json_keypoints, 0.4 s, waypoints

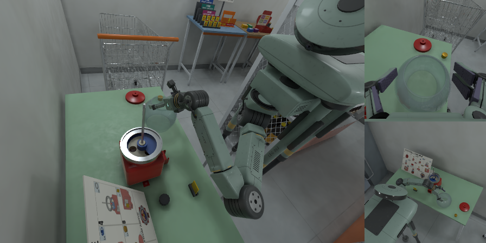R 560 -241 959, 16 -75 -64, -96 -28 9, 118. Base. Camera 813 292 1462, -42 -56 -72, -89 40 21
{"arm": {"points": [540.8, -151.2, 1036.2, 625.6, -221.9, 952.9, 494.2, -260.6, 965.6]}, "base": [0.0, 0.0, 0.000]}

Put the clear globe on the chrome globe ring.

{"arm": {"points": [540.9, -151.2, 1036.5, 612.3, -225.8, 954.4, 507.7, -256.6, 964.5]}, "base": [0.0, -0.2, 0.000]}
